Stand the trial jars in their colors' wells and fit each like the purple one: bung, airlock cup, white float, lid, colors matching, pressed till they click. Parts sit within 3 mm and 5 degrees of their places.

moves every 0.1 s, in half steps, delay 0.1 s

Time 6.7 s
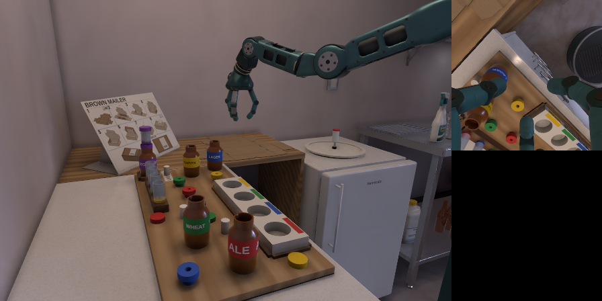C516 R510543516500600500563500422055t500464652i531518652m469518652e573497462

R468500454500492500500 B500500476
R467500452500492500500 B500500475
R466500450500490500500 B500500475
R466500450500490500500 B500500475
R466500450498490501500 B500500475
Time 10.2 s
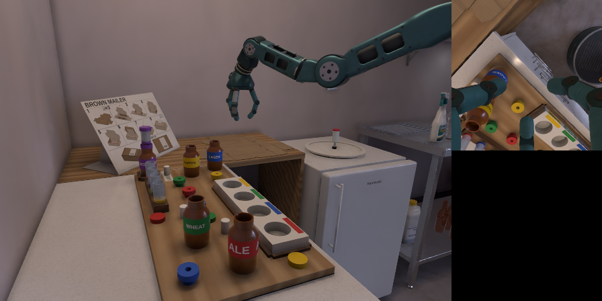C516 R511543518500600501562500422055t500464652i531518652m469518652e575503468

R467500452500490500500 B500500477
R468500454500492500500 B500500477
R468500454498492501500 B500500478
R469500455498492501500 B500500479
R469500455500490500500 B500500479
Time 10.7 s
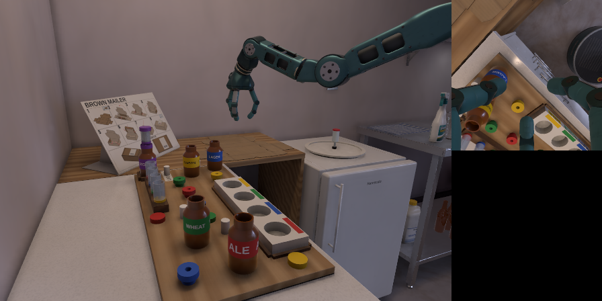C516 R511543517500600500562500422055t500464652i531518652m469518652e576502469

R470500457500490500500 B500500479
R471500459500492500500 B500500480
R471498459500492500500 B500500481
R471498459500492500500 B500500481
R474500460500492500500 B500500481
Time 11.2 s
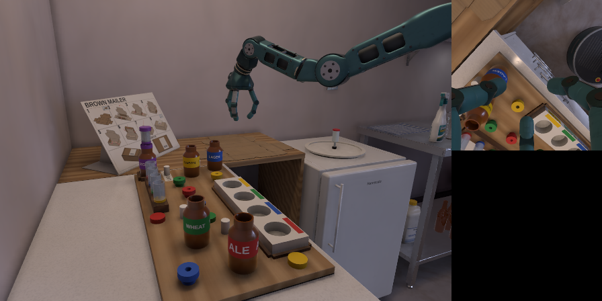C516 R511543517500600500563500422055t500464652i531518652m469518652e576502469

R476500463500494500500 B500500482
R476500463500494500500 B500500483
R474498464500492500500 B500500484
R474500464500492500500 B500500484
R477500467498494501500 B500500484
